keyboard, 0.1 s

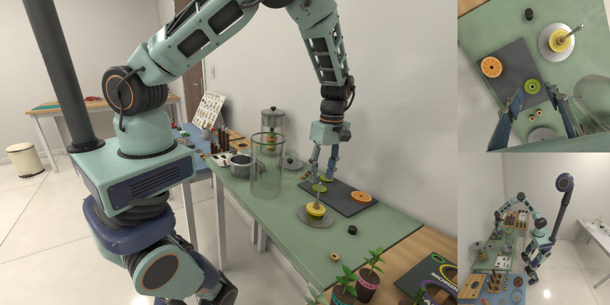R 299 351 593, 0 100 0, -96 0 -30, 56. Base. Camera 1205, -1 40 92, 100 3 0

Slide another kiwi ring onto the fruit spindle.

> d1 f3 w2
